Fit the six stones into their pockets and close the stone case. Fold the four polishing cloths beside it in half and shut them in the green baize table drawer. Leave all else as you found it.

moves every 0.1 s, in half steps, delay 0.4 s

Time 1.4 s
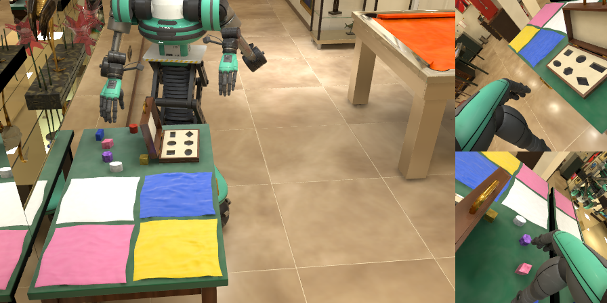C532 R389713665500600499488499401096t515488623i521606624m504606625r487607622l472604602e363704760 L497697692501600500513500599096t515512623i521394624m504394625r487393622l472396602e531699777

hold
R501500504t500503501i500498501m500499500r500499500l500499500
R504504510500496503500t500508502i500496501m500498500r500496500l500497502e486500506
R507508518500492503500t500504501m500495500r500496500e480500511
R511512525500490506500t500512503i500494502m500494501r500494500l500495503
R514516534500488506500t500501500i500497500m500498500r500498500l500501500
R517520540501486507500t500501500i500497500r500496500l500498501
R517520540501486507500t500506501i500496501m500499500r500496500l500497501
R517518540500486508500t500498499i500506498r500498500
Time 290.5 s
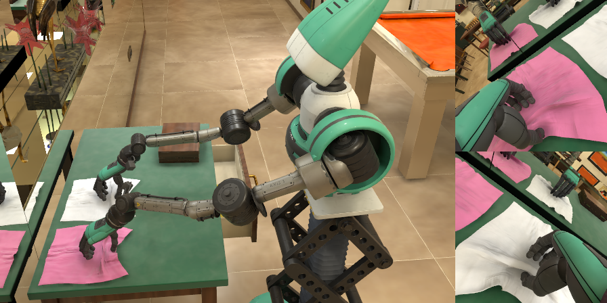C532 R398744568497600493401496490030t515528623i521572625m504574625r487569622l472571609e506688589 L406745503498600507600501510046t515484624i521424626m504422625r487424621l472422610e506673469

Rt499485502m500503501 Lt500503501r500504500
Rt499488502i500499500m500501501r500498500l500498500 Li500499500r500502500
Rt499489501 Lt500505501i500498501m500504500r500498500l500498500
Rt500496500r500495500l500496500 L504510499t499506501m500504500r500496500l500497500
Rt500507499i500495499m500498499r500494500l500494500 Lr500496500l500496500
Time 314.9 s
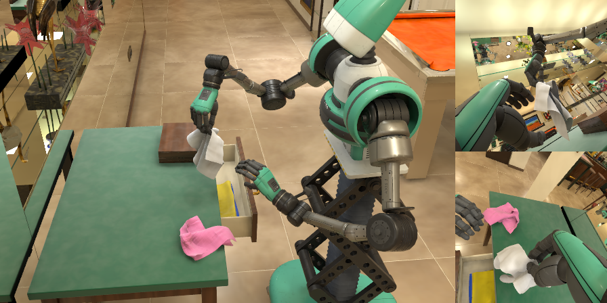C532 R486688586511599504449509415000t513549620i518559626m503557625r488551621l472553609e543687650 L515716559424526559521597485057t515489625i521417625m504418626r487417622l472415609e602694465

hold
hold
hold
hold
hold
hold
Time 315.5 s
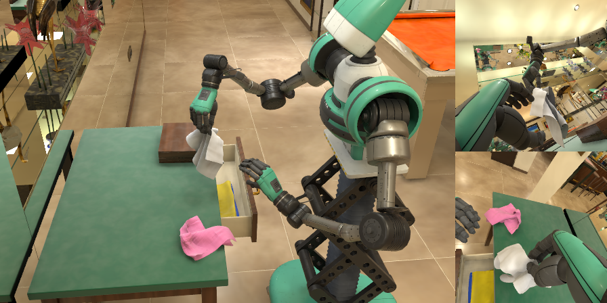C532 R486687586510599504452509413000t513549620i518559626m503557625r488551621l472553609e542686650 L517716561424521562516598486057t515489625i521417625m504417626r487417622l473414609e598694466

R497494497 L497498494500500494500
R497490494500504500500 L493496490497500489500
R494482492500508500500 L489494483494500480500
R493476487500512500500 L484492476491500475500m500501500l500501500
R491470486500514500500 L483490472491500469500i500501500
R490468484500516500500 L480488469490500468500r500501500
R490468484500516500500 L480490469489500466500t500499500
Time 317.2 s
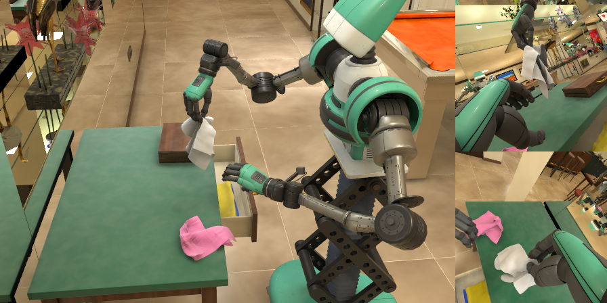C532 R481671578511599501429508430000t513549620i518559626m503557625r488551621l472553609e532676644 L507713546454571554568567470052t515487625i521420625m504419625r487418622l473416609e596673449

R498480476499516501500e486476492 L473490465504500467500
R497482475501516501500e484470499 L470488465514498469500t500499500i500501500
R497484477501516501500e486476494 L472488469518496473500
R498486482500512500500 L473488473518496479500
R500486483499510501500 L477490480518496482500
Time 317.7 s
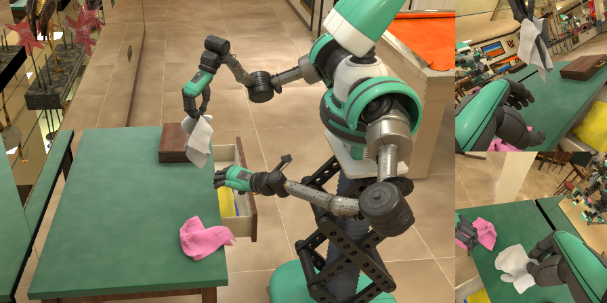C532 R479666572511599499420508440000t513549620i518559626m503557625r488551621l472553609e529672639 L502712537477585548585542467053t515487625i521420625m504420625r487419622l473417609e585655445

R499486484499510501500 L477490477517496483500
R499488484500510500500 L476492473514494483500
R500488483500512500500 L474490469515494482500e465440519
R498486479500514500500e491482486 L473492468520496477500e472464517
R498484476499516501500e490476487 L472492466522496474500e477480514
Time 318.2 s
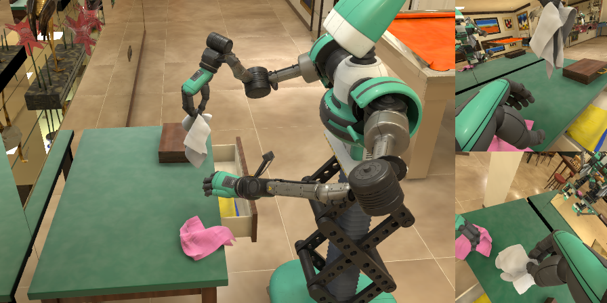C532 R479663567509600498413507450000t513549620i518559626m503557625r488551621l472553609e526668637 L496709531493579561593528475052t515486625i521420625m504420625r487419622l473417609e576639446

R500486475500516500500e490476487 L472492466524496473500e479492513
R501486473500516500500e489474486 L472490469525494474500t500499500m500501500r500501500l500501500e483502509
R501488473500516500500e490476484 L473490473527494479500e487514504
R503490472499516501500e491478483 L477490480530492484500e497530497
R504490473499516501500e493476484 L484492487532490490500e507542493
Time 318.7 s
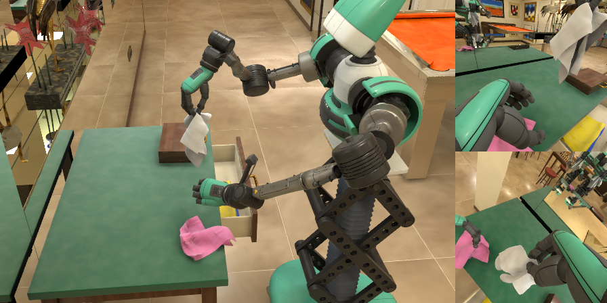C532 R478659562509600496408507461000t513549620i518559626m503557625r488551621l472553609e523663633 L489707523503567574597514483051t515486625i521420625m504420625r487419622l473417609e569629450

R504492473500516503500e493476484 L489496492534488494500i500501500e513552490
R504492473501516501500m501490495e493476482 L491494494535488498500e514552491
R506494472500516500500e493476479 L491494494535486498500e511548497
R503494472500516500500e496476479 L489494494534486497500e507540499
R503492472499516501500e496476479 L490494496534488497500t500499500m500501500r500501500l500501500
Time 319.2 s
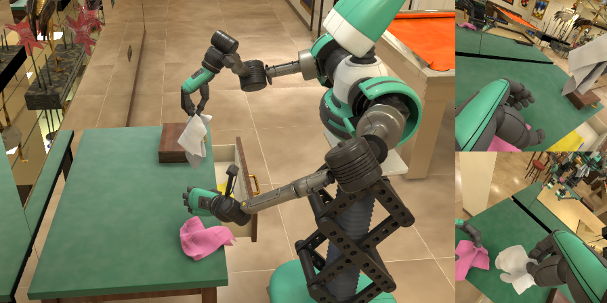C532 R478657555508600495404506474000t514549620i518560626m503557625r488551621l472553609e522658629 L483704519508547588599503490050t515486625i521420625m504421625r487420622l473418609e567635450

R504492473499516501500e496476476 L492494497535488498500
R504494476500514500500e497478480 L492494497533488498500
R504494479500512500500e497476483 L492494497527490498500
R501496484500508500500e499480490 L494496497518492498500
R501498490500506500500e499484496 L497498500513496499500
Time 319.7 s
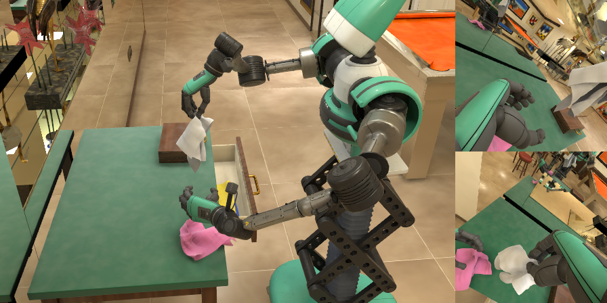C532 R479655547506600494401505489000t514549620i518560626m503556625r488551621l472553609e520651623 L480701517497515599600502503049t515485625i521421626m504421625r487420622l473419609e569648450

Re499486499 L499496501508498500500
R501500499
hold
L500500500
hold
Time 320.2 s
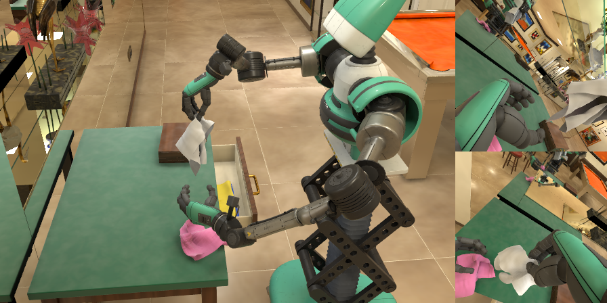C532 R480654543505600493400505498000t514549620i518560626m503556625r488551621l472553609e519646620 L478699517491497600600500509049t515485625i521421626m504422625r487421622l473419609e568652451

hold
hold
hold
hold
hold
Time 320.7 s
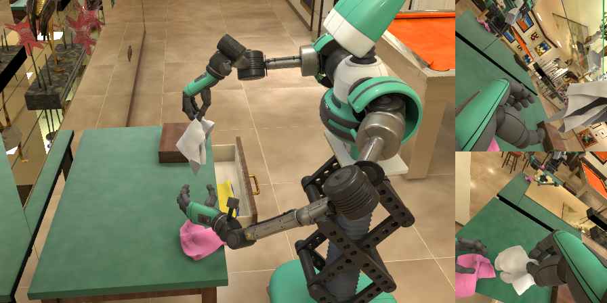C532 R480654543505600493400505498000t514549620i518560626m503556625r488551621l472553609e519645620 L478699517490496599600500510049t515485625i521421626m504422625r487421622l473419609e568652451

hold
hold
L501500504500498500500
L501498510501494501500
L503498517503490500500
L506498523504488501500
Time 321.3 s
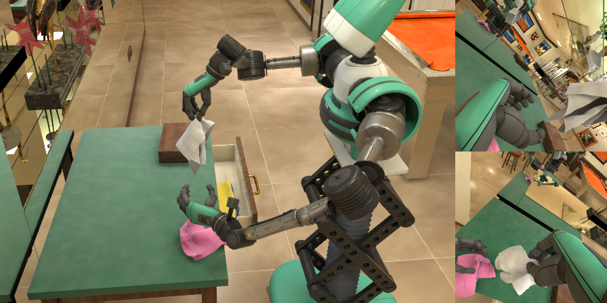C532 R480654543505600493400505498000t514549620i518560626m503556625r488551621l472553609e519645620 L478699517490496599600500510049t515485625i521421626m504422625r487421622l473419609e568652451

L504500527504486501500
L504498530507484501500r500501500
L503498531506484500500i500501500
L502498533506484500500r500501500l500501500
L496496535506486503500t500495499i500503500m500501500r500501500
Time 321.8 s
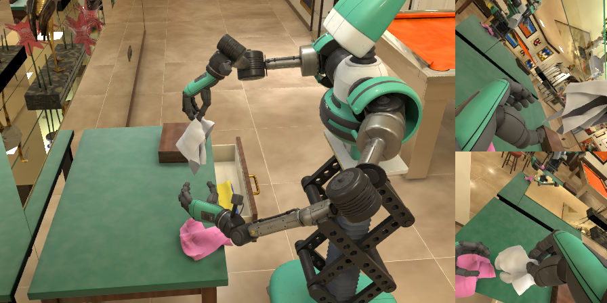C532 R480654543505600493400505498000t514549620i518560626m503556625r488551621l472553609e519645620 L479699521482493598598500518049t515485625i521421626m504422625r487421622l473419609e570654450

L493496538506488503500t500498500m500502500r500502500l500502500
L489496537506488503500t500495499i500503499m500501500
L489498537507488501500t500491499i500506499m500503500r500502500l500502500
L490498530507490501500t500499500i500501500m500500501e482514516
L492496523504492501500t500503501i500499501m500501501
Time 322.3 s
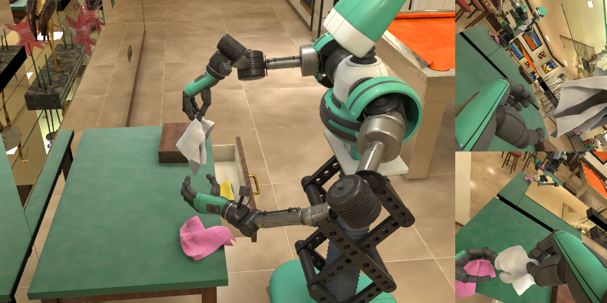C532 R480654543505600493400505498000t514549620i518560626m503556625r488551621l472553609e519645620 L478698529471488595595500530045t515483624i521423626m504422625r487422622l473420609e571659451

L493496516
L497498511501496501500m500501499
Lt500501500
hold
hold
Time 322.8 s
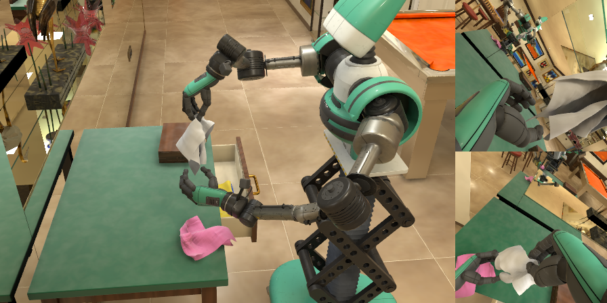C532 R480654543505600493400505498000t514549620i518560626m503556625r488551621l472553609e519645620 L475698536463484591593500538041t515480624i521426626m504424626r487424622l473422609e567663455

Lt500494500i500506500m500505501r500506500l500506500
Lm500510501l500511500
Li500507500m500507501r500506500l500505500
Lt500495500i500506500m500506500r500506500l500505500
Lt500495500
Lt500496499i500503499m500503499
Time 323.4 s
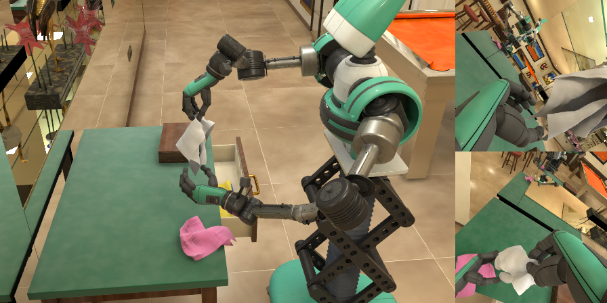C532 R480654543505600493400505498000t514549620i518560626m503556625r488551621l472553609e519645620 L475698537462483591592500539036t515479625i521428626m504427626r487427622l473426609e566664456

Lt500498500i500501500m500500499
hold
Lt500496500i500505500m500505500r500506500l500505500
Lt500495500i500506500m500504501
Lt500495500i500506500m500504500r500506500l500505500
Lt500495500i500506500m500505500r500506500l500505500
Lt500495500i500506500m500506500r500506500l500505500
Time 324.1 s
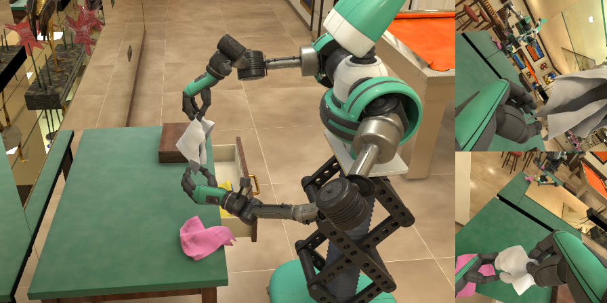C532 R480654543505600493400505498000t514549620i518560626m503556625r488551621l472553609e519645620 L475698537462483591592500539021t515472625i521436626m504435625r488435622l472433609e566664456

Lt499495500i500507500m500505500r500506499l500505500
Lt499495500m500506500r500505499l500505500
Lt500495500i500504499m500506500r500504500l500505500
Lt500494500i500506498m500506500r500505500l500505500
Lt500492499m500505499l501505500
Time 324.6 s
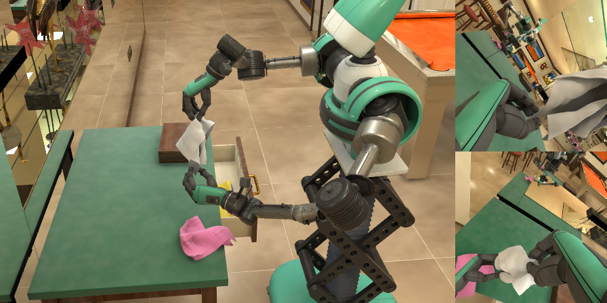C532 R480654543505600493400505498000t514549620i518560626m503556625r488551621l472553609e519645620 L475698537462483591592500539006t516464625i521445626m504443626r487444622l472441609e566664456

Lt500493499i500504499m500502499r500503500
Lt502482493i499510496m500505497
Lt504469486i498518493m501508496l500501500
Lt506461478i497523489m501511494
hold
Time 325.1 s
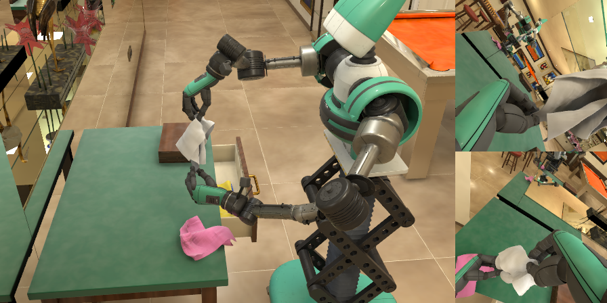C532 R480654543505600493400505498000t514549620i518560626m503556625r488551621l472553609e519645620 L475698537462483591592500539000t514461626i521448626m504451626r487452622l472449609e566664456

Lt507462479i499524489
hold
hold
hold
Lt507464481m503510495
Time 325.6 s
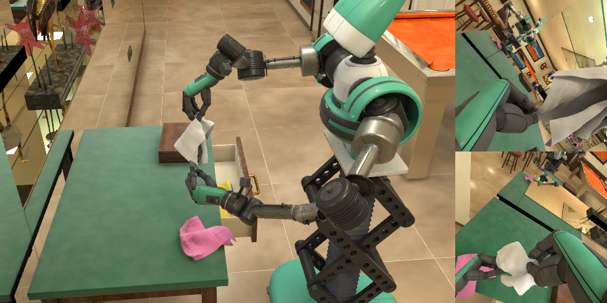C532 R480654543505600493400505498000t514549620i518560626m503556625r488551621l472553609e519645620 L475698537462483591592500539000t514457624i521447626m503452625r487453622l472451609e566664456

hold
hold
Li496522489
hold
hold
